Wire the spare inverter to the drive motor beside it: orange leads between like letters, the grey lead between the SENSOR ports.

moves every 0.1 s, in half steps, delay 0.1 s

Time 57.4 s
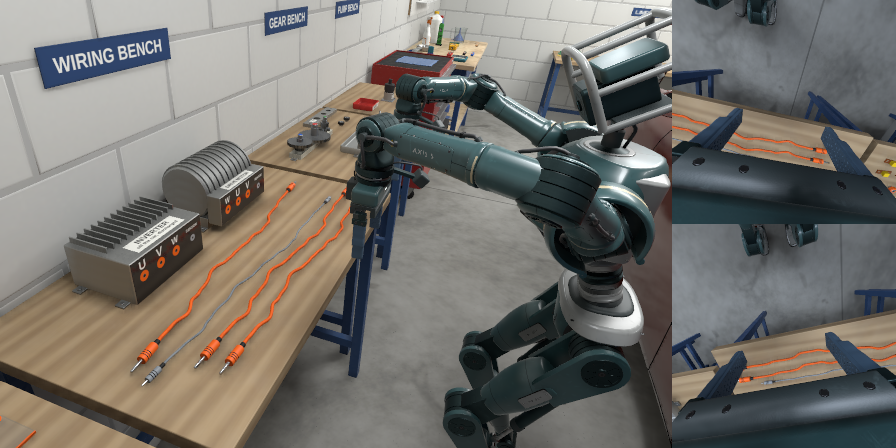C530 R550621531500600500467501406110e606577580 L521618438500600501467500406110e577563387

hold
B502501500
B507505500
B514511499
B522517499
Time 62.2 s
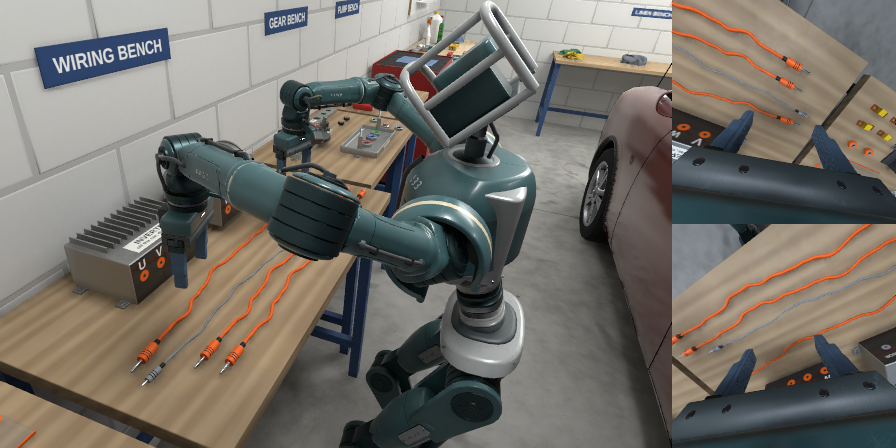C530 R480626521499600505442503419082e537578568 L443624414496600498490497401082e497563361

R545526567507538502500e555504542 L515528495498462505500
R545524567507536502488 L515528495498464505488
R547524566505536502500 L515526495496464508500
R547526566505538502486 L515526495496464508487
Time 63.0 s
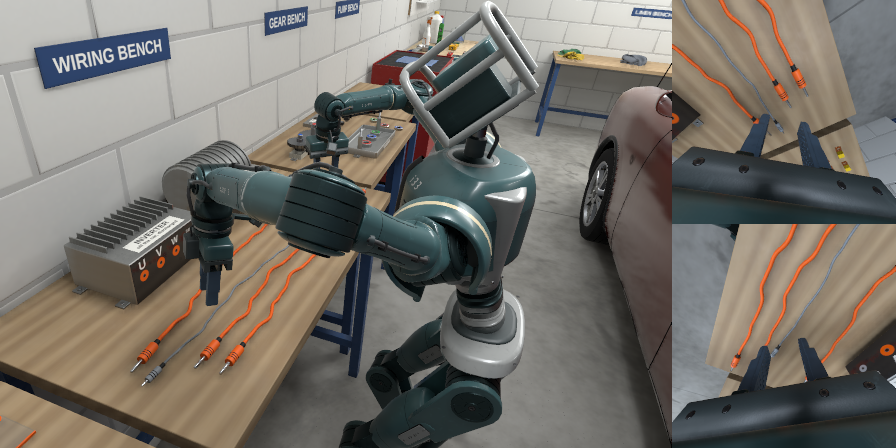C530 R501638552500599515406505466037e562584584 L450637412489599489547495412037e499562360

R550528569507538502500e564516519 L518528496496462508500
R548528570507536502500 L518528496498462507500
R551528571507536502500 L517528494498464507500
R553528572507538502500 L519532493498464505500
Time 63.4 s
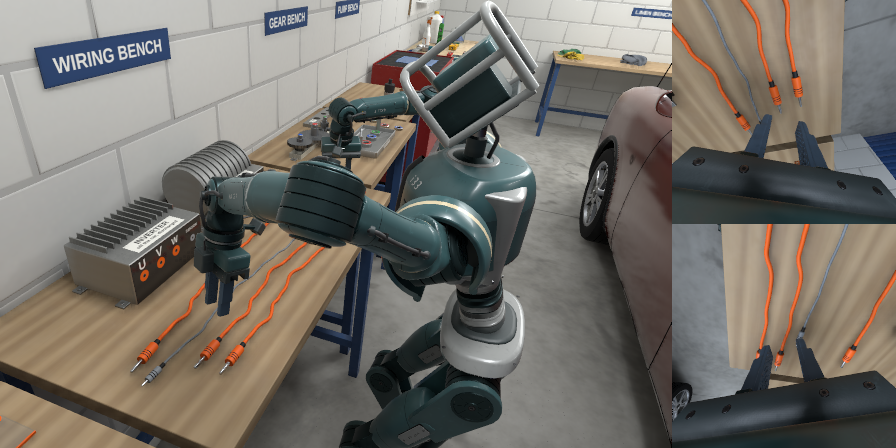C530 R512644566503598520400505493034e576589588 L454643411489598484570496428034e499560362

R554528574506538504500 L520532495498464505500
R552530575506536504500 L520530495496464506500
R551528571507534502500 L518528496496466506500e487510505
R549526565506530500500 L517528494498468505500e485522493
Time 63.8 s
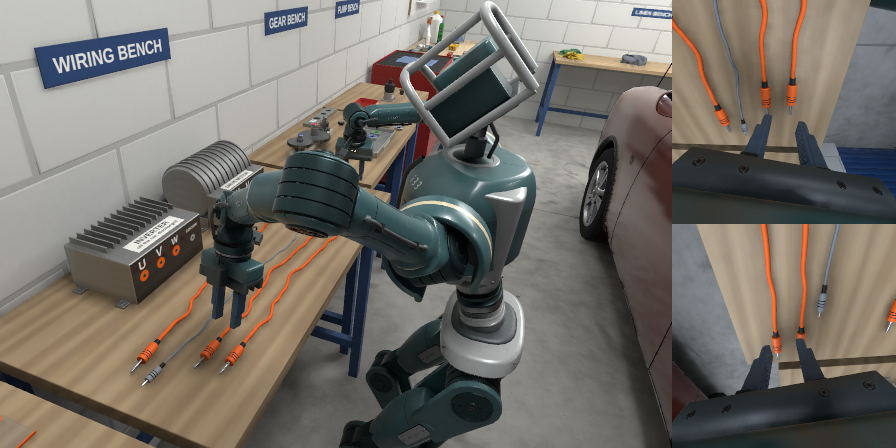C530 R523650582506597522402501521034e591596590 L458650409489597478586498449034e498559365

R534518547504520501500 L513522495499478504500e489518493
R521512529503512501500 L508512499499488503500
R509506514503508501500 L503506501500494500500
R505502507
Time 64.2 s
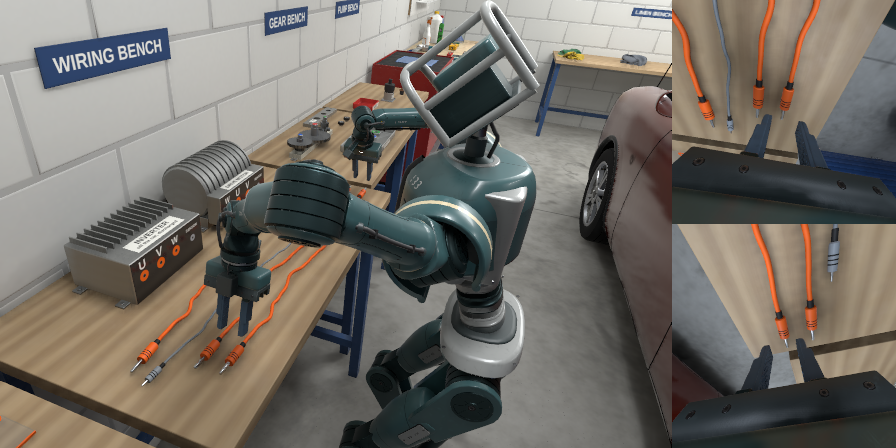C530 R530654591509597524406500535034e599600589 L460653409490597476593500462034e495562365

L499502498500498500500
hold
hold
R500510500 L500510500
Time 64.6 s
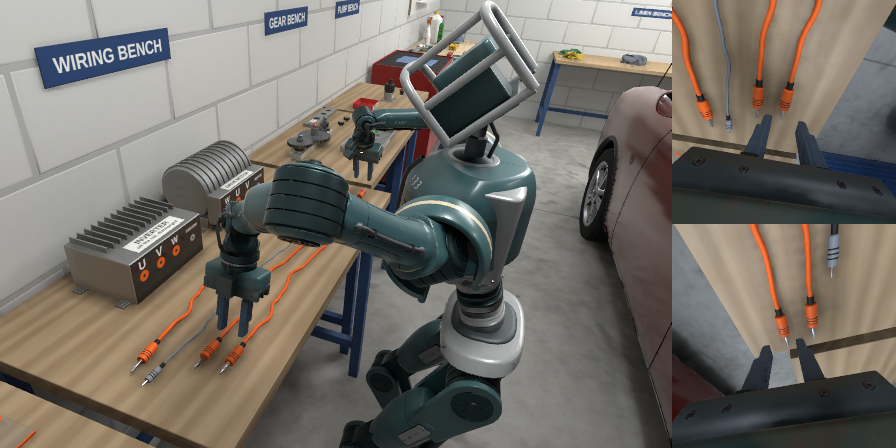C530 R530654592509597524407500536034e600600589 L460654409491597476593500464034e495562365

R501520502 L502522499
R501536504 L502538499
R502546506 L499548498500498500500
R502546506 L499548498
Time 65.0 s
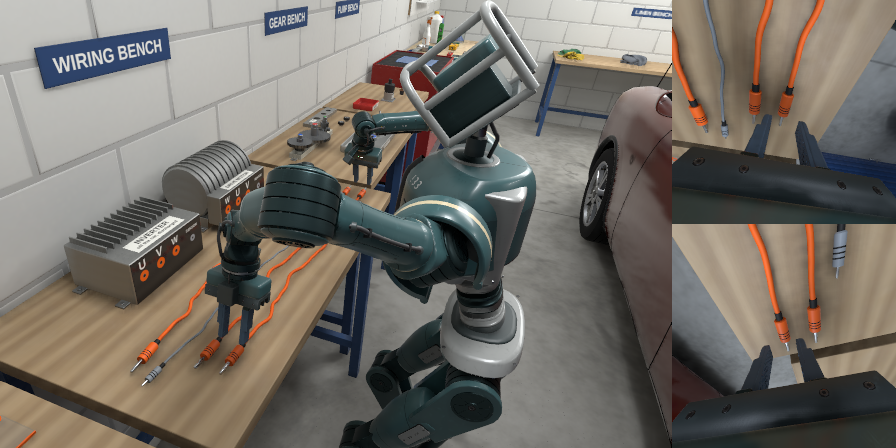C530 R530659592509597524407500536034e600601589 L460660408491597476593500464034e493563366

R501536502 L500538500
R500530500 L500532500
R500528500 L500530500
R502524499 L500524500
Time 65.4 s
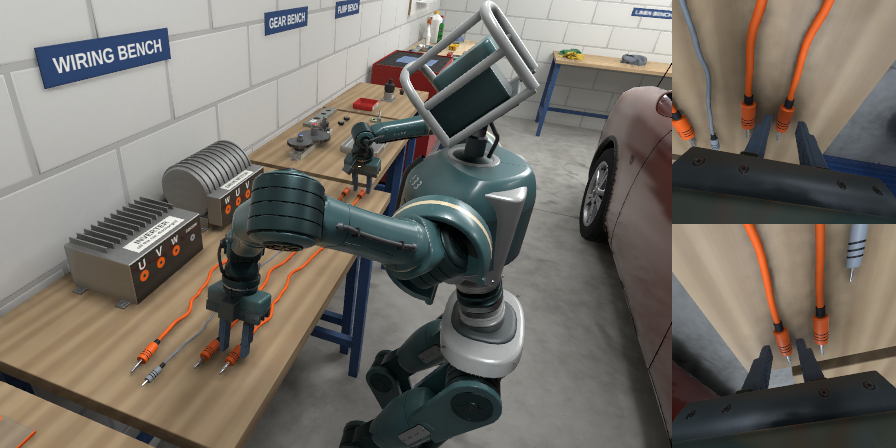C530 R531667593509597524407500536034e599602589 L460668408491597476594500465034e489566369

R500516500 L500516500
R500508500
hold
hold
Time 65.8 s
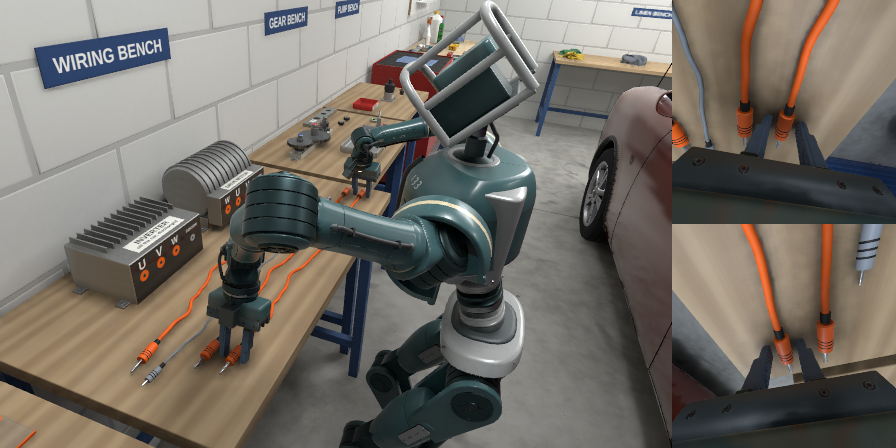C530 R531670593509597524407500536034e599602590 L460671408491597476593500464034e487568370

R500500500499500498466 L500500500501500502466
hold
hold
hold
